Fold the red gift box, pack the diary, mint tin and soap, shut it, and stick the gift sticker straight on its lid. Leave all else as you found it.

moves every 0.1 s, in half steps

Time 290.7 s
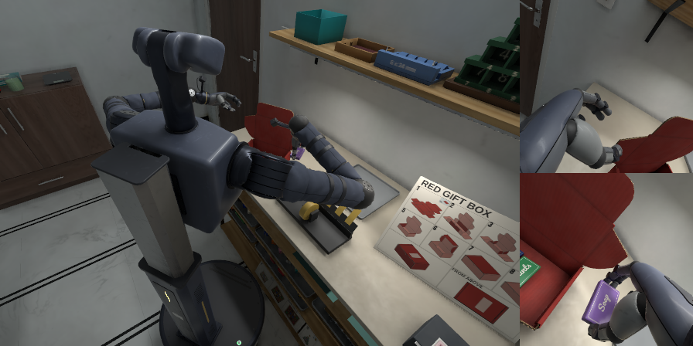C542 R548666467500600500541500591066t515506625i523587625m506587625r490543556l478542551e581642384 L476647532585544470466500406049t515486624i524421625m506421625r490460566l478461559e363623476

R395510558500506500500
R398510560500506500500
R420508546
R461504522500502500500
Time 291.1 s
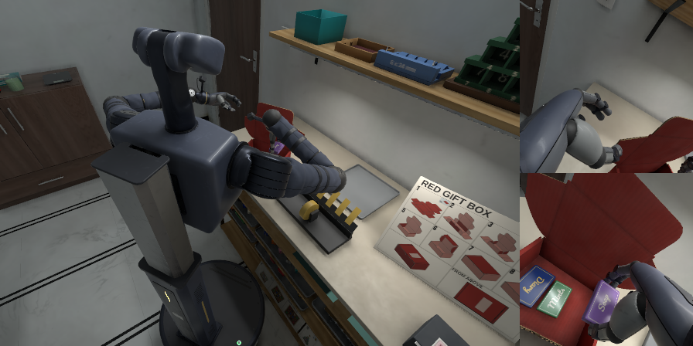C542 R524668481500600500546500589066t516506625i523587625m506587625r490543556l478542551e567647405 L476647532585544470466500406049t515486624i524421625m506421625r490460566l478461559e363623476

hold
hold
hold
hold
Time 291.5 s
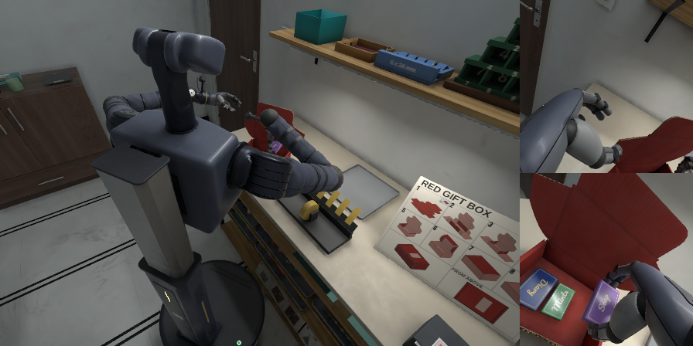C542 R524668481500600500546500589066t516506625i523587625m506587625r490543556l478542551e567647406 L476647532584544470466500406049t515486624i524421625m506421625r490460566l478461559e363623476

R501536504498500498500
R501574506497500494500e496520486
R503592506497498492500
R505588505497498492500t501534495
